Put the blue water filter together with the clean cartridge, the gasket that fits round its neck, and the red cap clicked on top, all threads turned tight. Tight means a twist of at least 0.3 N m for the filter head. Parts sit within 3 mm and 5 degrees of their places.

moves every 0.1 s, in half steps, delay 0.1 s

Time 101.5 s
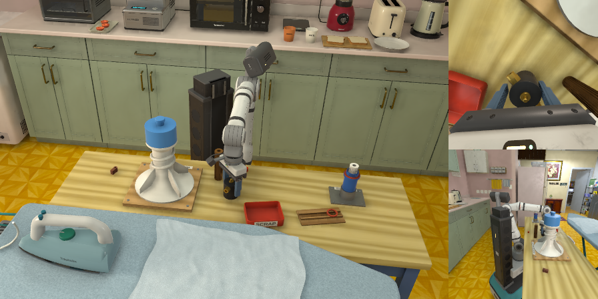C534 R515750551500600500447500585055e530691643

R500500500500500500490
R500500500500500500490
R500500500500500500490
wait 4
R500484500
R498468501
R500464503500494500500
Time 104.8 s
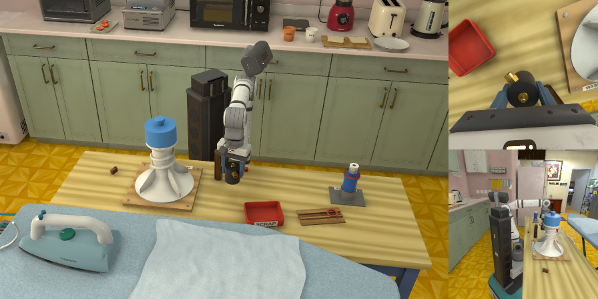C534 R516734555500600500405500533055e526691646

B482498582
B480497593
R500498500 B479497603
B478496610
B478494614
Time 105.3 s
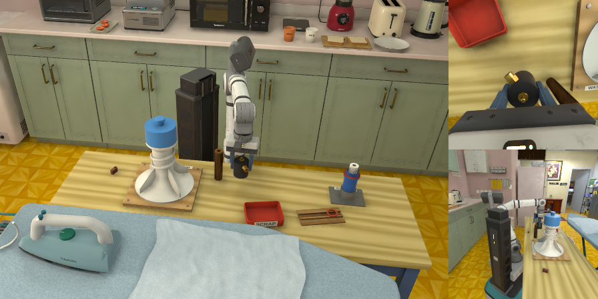C534 R525734566500600500400500510055e513691656

B478493612
B478491610
B478491601
B480490592
B482488578
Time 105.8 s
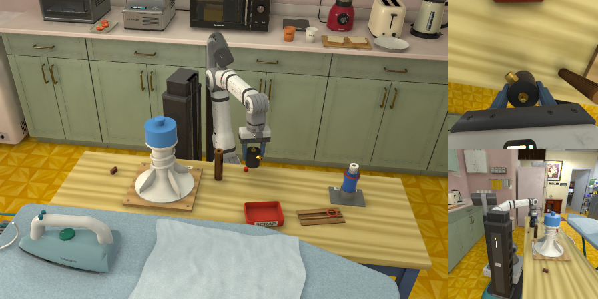C534 R535734582500600500403500477055e495691664

B485488565
B487485550
R499500498 B492486538
B495484525
B498484515
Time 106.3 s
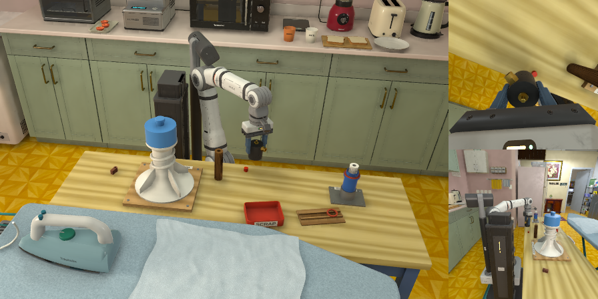C534 R538734592500600500408500461055e485691667

B502484507
B509483504
B516483504
B524484510
B531485514
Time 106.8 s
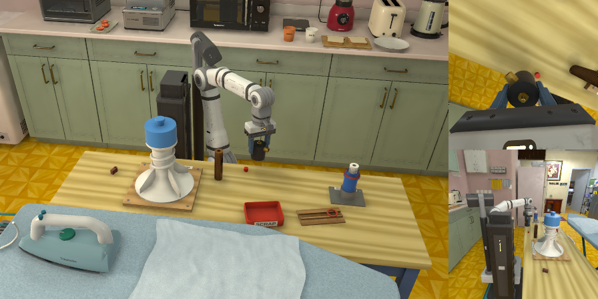C534 R545734590500600500407500462055e491691666

B538486517
B545487519
B551488520
B555489520
B559490521
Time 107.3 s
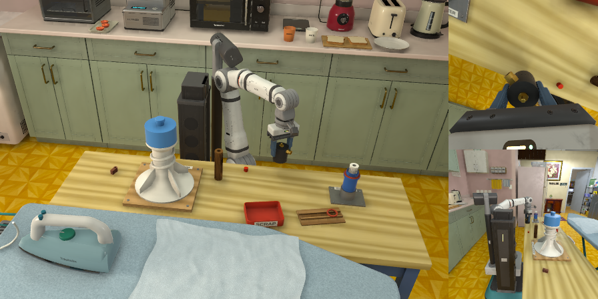C534 R568734587500600500407500463055e516691663

B562491522
B564492522
B564493523
B564494524
B563495524
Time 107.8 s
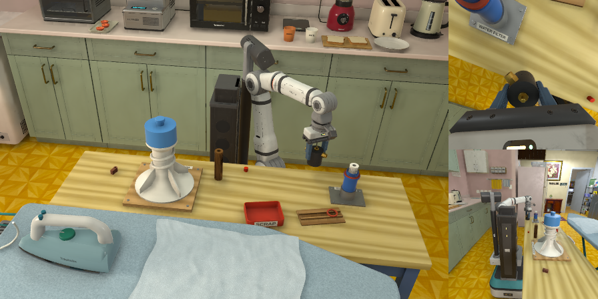C534 R601734583500600500407500463055e550691658

B560496525
B556497526
B552498526
B546499525
B540500523
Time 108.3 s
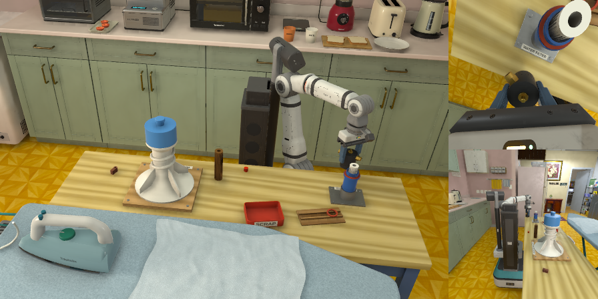C534 R631734579500600500408500462055e578691654

B533500522
B525500519
B517501518
B509501515
hold
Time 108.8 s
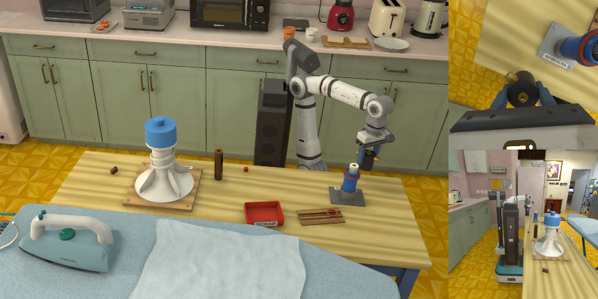C534 R644734579500600500409500460055e590691653

hold
hold
hold
hold
B500500500
hold
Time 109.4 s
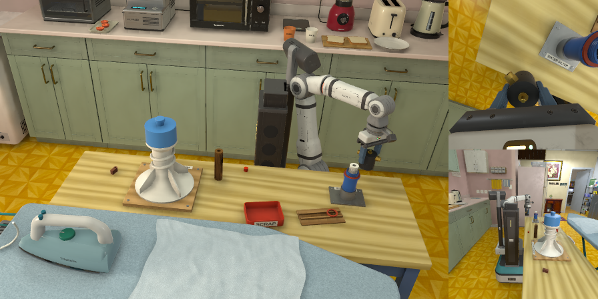C534 R644734579500600500409500459055e590691653

hold
R500498500
hold
R500496500
R500496500
R500496500
R500496500e500492500
R500494500e500490500
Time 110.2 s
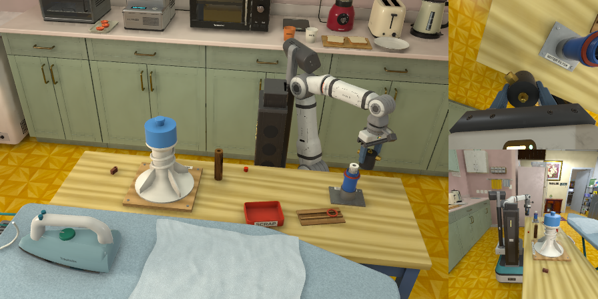C534 R644733579500600500409500459055e590690652

R500494500e500492500
R500496500e500496500
R500494500e500496500
R500492500e500494500
R500492500e500492500
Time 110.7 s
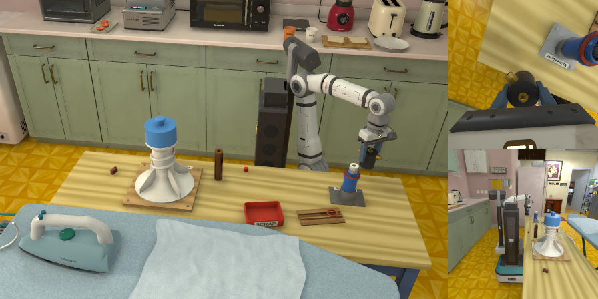C534 R644732579500600500409500459055e590688653

R500492500e500492500
R500492500e500494500
R500492500e500492500
R500492500e500492500
R500490500e500492500
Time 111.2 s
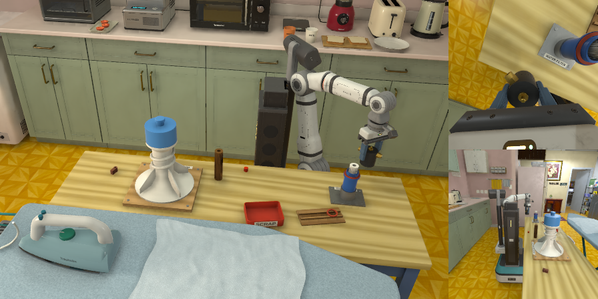C534 R644730579500600500409500459055e590686653

R500490500e500492500
R500490500e500490500
R500490500e500490500
R500490500e500490500
R500490500e500490500
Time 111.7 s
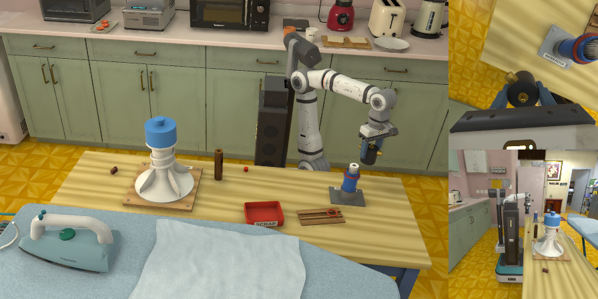C534 R644727579500600500409500459055e590684653

R500488500e500490500
R500488500e500490500
R500488500e500490500
R500490500e500488500
R500488500e500488500
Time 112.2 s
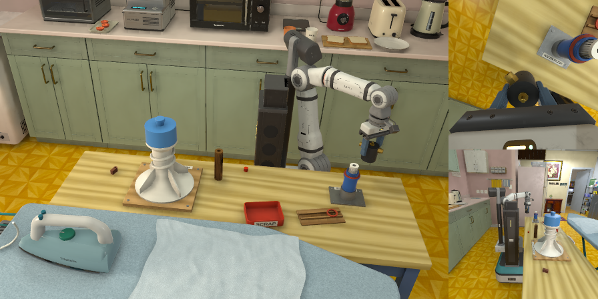C534 R644724579500600500409500459055e590681653

R500488500e500490500
R500488500e500490500
R500488500e500488500
R500488500e500488500
R500488500e500490500
